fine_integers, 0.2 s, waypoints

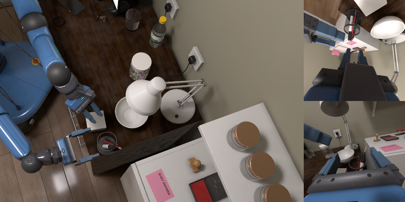R 694 -272 174, 71 70 -5, 70 -71 0, 94. L 667 -186 228, 70 -19 -69, 26 97 0, 26. Camera 820 -470 1384, 1 35 -94, 91 39 16
69437,-27197,17414,-18083,-7444,-17263,9400,66701,-18568,22755,3030,23101,-1336,2573

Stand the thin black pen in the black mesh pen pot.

done
